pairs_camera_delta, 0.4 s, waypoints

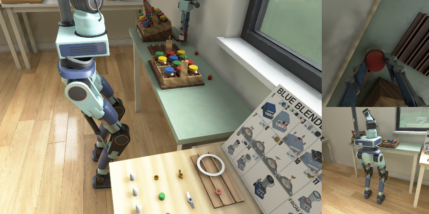R 154 -510 1503, -4 80 60, -50 50 -70, 42. Base. Camera 1395, 4 -80 -60

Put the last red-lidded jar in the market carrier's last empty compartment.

position x=-6 y=-20 z=-105 grip=-13 | base forward=+0 left=+0 turn_left=+0.0
